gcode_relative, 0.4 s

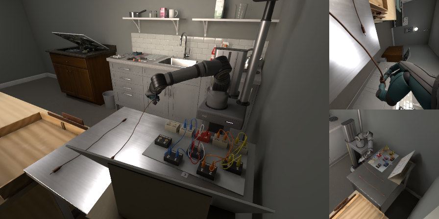R 385 -290 216, -59 8 -80, -13 -99 0, 2, tips 14 28 90, 16 48 92, 6 38 52. Base. Camera 1102 143 621, -78 -40 -49, -47 88 1

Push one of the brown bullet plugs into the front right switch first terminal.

G91 G1 X47.7 Y1.7 Z83.5 A-1.3 B-29.3 C3.7 S0.2
M100 (thumb) 1.0 6.1 -3.5
M100 (index) 0.9 -5.2 -3.8
